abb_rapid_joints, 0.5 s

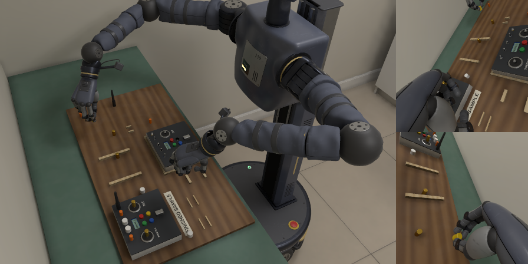R joints 87 46 -93 80 104 -46 -25, 640 -194 96, 4 4 -100, 62 79 5, 4, tips 15 37 124, 24 56 125, 7 55 125, -10 41 57, -22 41 51. L joints 131 66 -137 128 79 -39 30, 454 214 138, 0 0 -100, -81 59 0, 15, tips 17 -25 106, 17 -68 108, 6 -44 74, -10 -40 66, -21 -39 60. Torso joints 633. Base. Camera 764 894 1018, -32 -64 -69, -90 44 1
T_ROB_R: MoveAbsJ [86.7,45.9,-93.4,79.7,104.3,-46.5,-25.0], vmax, fine, tool0;
T_ROB_R: g_MoveTo 4.1;
T_ROB_R: Set_thumb [15.2,36.6,124.0];
T_ROB_R: Set_index [24.1,56.4,125.3];
T_ROB_R: Set_middle [6.5,55.0,125.4];
T_ROB_R: Set_ring [-9.6,41.4,56.7];
T_ROB_R: Set_little [-21.7,41.4,51.4];
T_ROB_L: MoveAbsJ [131.0,65.7,-137.4,128.5,78.8,-39.4,29.5], vmax, fine, tool0;
T_ROB_L: g_MoveTo 15.3;
T_ROB_L: Set_thumb [16.9,-25.4,106.3];
T_ROB_L: Set_index [17.1,-68.0,107.7];
T_ROB_L: Set_middle [6.3,-43.6,73.9];
T_ROB_L: Set_ring [-9.7,-39.9,65.8];
T_ROB_L: Set_little [-21.2,-38.8,59.7];
Set_torso [633.3];
Set_base [0.0,0.0,0.0];

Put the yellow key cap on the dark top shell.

T_ROB_R: MoveAbsJ [88.3,48.5,-95.5,102.3,102.0,-45.8,-22.8], vmax, fine, tool0;
T_ROB_R: g_MoveTo 0.0;
T_ROB_R: Set_thumb [16.1,47.3,120.6];
T_ROB_R: Set_index [22.6,50.3,123.3];
T_ROB_R: Set_middle [6.1,49.5,123.0];
T_ROB_R: Set_ring [-10.6,42.3,55.8];
T_ROB_R: Set_little [-21.3,41.1,51.7];
T_ROB_L: MoveAbsJ [131.3,65.7,-137.3,128.5,79.3,-39.6,29.2], vmax, fine, tool0;
T_ROB_L: g_MoveTo 15.2;
T_ROB_L: Set_thumb [17.0,-25.4,106.3];
T_ROB_L: Set_index [17.3,-67.1,107.6];
T_ROB_L: Set_middle [6.3,-43.8,73.7];
T_ROB_L: Set_ring [-9.8,-39.9,65.7];
T_ROB_L: Set_little [-20.9,-38.7,59.8];
Set_torso [630.6];
